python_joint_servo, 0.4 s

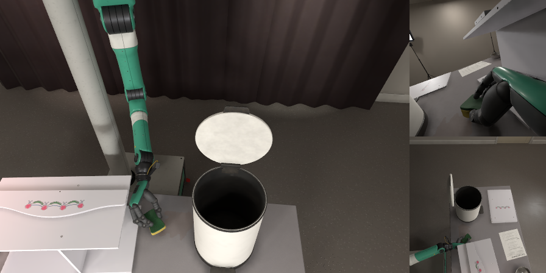R joints 72 -13 94 -33 -19 94, 245 -513 50, 57 -53 -63, -58 -80 14, 33, tips 23 26 154, 30 76 155, 5 82 156. Camera 514 -1057 1164, -6 68 -73, 100 9 0
arm.servo_j([1.258, -0.235, 1.645, -0.578, -0.328, 1.632])
arm.gripper.move(0.033)
arm.move_thumb(0.023, 0.026, 0.154)
arm.move_index(0.030, 0.076, 0.155)
arm.move_middle(0.005, 0.082, 0.156)

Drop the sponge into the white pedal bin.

arm.servo_j([1.262, -0.263, 1.758, -0.327, -0.360, 1.347])
arm.gripper.move(0.018)
arm.move_thumb(0.022, 0.033, 0.153)
arm.move_index(0.030, 0.074, 0.154)
arm.move_middle(0.005, 0.076, 0.154)
